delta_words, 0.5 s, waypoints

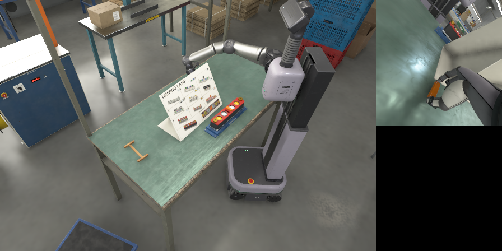R 68 1096 1364, 0 100 0, 54 0 -84, 22, tips 12 16 104, 15 64 105, 5 37 54, -8 34 49. Base. Camera 1915, 1 74 68, 100 -1 0

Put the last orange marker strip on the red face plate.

R right 33 up 62 away 30 ccw 1 close 15t504527492i501473491m500500499r500501498 B500500500
